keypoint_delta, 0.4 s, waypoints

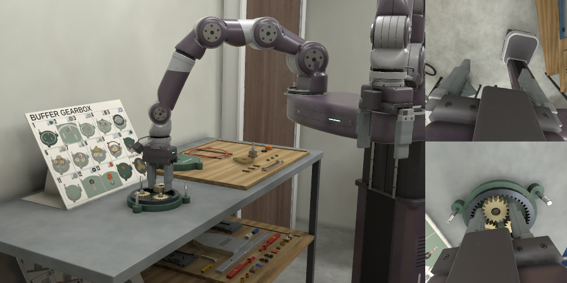R -153 437 1455, 0 100 0, 89 0 -47, 47. L 342 209 983, 0 100 0, -42 0 91, 94. Base. Camera 483, 0 20 98, 100 -1 0

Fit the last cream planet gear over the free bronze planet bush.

R501500499506499493491500506 L501500501499500499499500499 B500500500
